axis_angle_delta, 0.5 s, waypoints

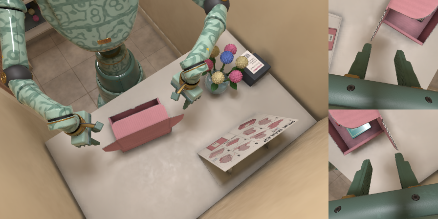R 559 -119 263, 9 22 -97, 98 -19 5, 39. L 522 225 264, 13 -19 -97, -91 -41 -4, 39. Base. Camera 854 64 1148, -34 9 -94, 30 96 -1

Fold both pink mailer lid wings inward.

right position: 3.1 1.1 -1.5; rotation: 0.03 0.19 0.98 17.0
left position: 3.2 -0.2 -1.5; rotation: -0.10 0.16 -0.98 17.3
base: 0.0 0.0 0.0
